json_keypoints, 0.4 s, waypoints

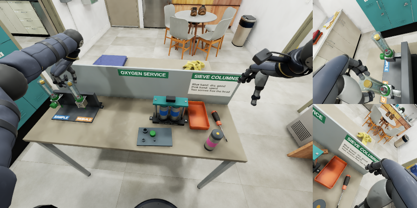R 504 -289 1203, 0 0 -100, 100 0 0, 96, tips 15 -12 123, 21 106 124, 4 106 125, -13 107 122, -28 104 102. L 610 487 1103, 0 0 -100, 58 -82 0, 33, tips 15 -21 125, 24 -69 126, 6 -68 126, -10 -40 66, -22 -39 59. Base. Camera 129 7 1515, 67 5 -74, 8 -100 0
{"right": {"points": [503.6, -289.5, 1322.6, 445.6, -289.5, 1202.6, 561.6, -289.5, 1202.6], "thumb": [15.0, -12.0, 123.1], "index": [21.1, 105.6, 124.2], "middle": [4.0, 106.3, 125.3], "ring": [-12.5, 106.7, 121.6], "little": [-28.2, 104.4, 102.2]}, "left": {"points": [609.3, 486.4, 1223.1, 624.8, 465.3, 1103.1, 594.4, 508.1, 1103.1], "thumb": [15.1, -20.7, 124.6], "index": [24.1, -68.6, 125.7], "middle": [6.0, -67.8, 125.9], "ring": [-9.9, -40.5, 66.1], "little": [-21.7, -38.6, 59.2]}, "base": [0.0, 0.0, 0.000]}

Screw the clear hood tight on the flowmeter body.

{"right": {"points": [503.8, -289.7, 1322.5, 445.7, -289.7, 1202.5, 561.7, -289.7, 1202.4]}, "left": {"points": [609.1, 486.7, 1222.7, 609.1, 469.8, 1102.7, 609.6, 504.4, 1102.8], "thumb": [15.4, -35.2, 122.1], "index": [23.2, -60.7, 123.6], "middle": [5.9, -63.0, 123.1], "ring": [-9.9, -40.5, 62.2], "little": [-20.7, -39.7, 56.2]}, "base": [-0.2, 0.0, 0.000]}
